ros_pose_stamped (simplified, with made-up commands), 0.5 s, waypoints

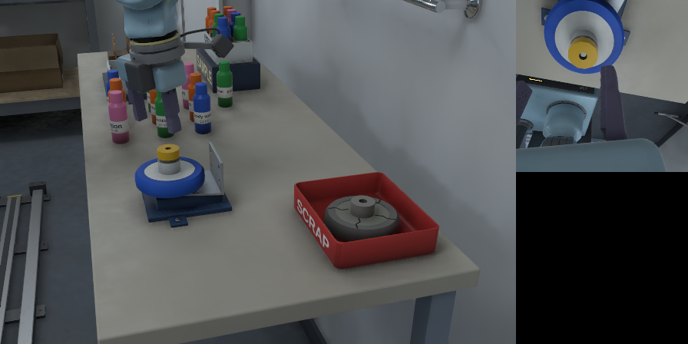R 485 -33 135, 11 0 -99, 46 -89 5, 71. Camera 387 -813 435, 24 87 -43, 96 -27 0
pose: {position: {x: 0.4846, y: -0.0333, z: 0.1353}, orientation: {x: 0.969, y: 0.238, z: 0.055, w: 0.015}}
gripper: {position: 0.0713}

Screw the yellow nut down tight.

pose: {position: {x: 0.4590, y: -0.0319, z: 0.1793}, orientation: {x: 0.947, y: 0.232, z: 0.213, w: 0.059}}
